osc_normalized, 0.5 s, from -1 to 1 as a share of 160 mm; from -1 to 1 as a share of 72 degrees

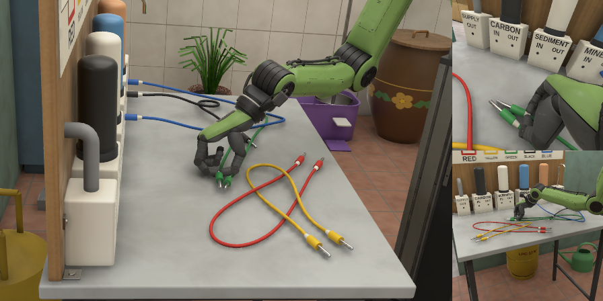R 568 -253 778, 23 27 -93, 76 -65 0, 0, tips 19 35 106, 19 52 107, 6 43 71, -10 40 63. Base. Camera 1357 443 1317, -69 -59 -41, -68 73 9

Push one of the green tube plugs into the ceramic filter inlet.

[0.012, 0.006, 0.202, 0.035, -0.110, -0.027, 1.00, 0.000, 0.000, 0.000, 0.000, 0.000, 0.000, 0.001, 0.000, -0.029, 0.000, 0.004, -0.028, 0.000, 0.000, 0.000]
